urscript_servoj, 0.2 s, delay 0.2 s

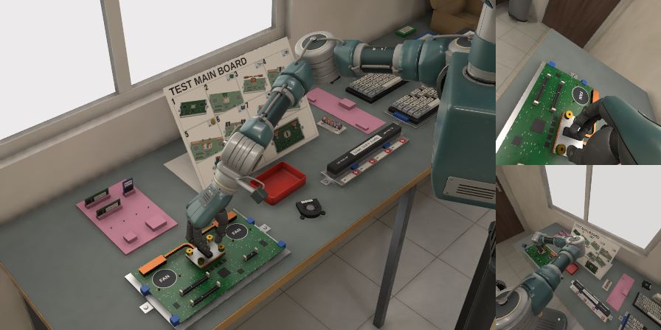R joints 77 17 -101 90 56 -49 40, 530 117 867, -5 -7 -100, 69 72 -9, 16, tips 15 31 124, 24 62 125, 7 62 125, -10 40 63, -22 39 58. Torso joints 731. Base. Camera 189 949 1802, 23 -75 -63, -96 -29 0
servoj([1.3502, 0.3016, -1.7629, 1.5781, 0.9839, -0.8624, 0.6929])
rq_move(212)
set_thumb([0.015, 0.031, 0.124])
set_index([0.024, 0.062, 0.125])
set_middle([0.007, 0.062, 0.125])
set_ring([-0.010, 0.040, 0.063])
set_little([-0.022, 0.039, 0.058])
set_torso([0.731])
set_base([0.000, 0.000, 0.0000])

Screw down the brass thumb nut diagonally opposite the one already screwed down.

servoj([1.3615, 0.3280, -1.7581, 1.4798, 1.5850, -0.7698, -0.3800])
rq_move(213)
set_index([0.024, 0.062, 0.126])
set_ring([-0.010, 0.040, 0.066])
set_little([-0.021, 0.039, 0.060])
set_base([0.000, 0.000, -0.0004])
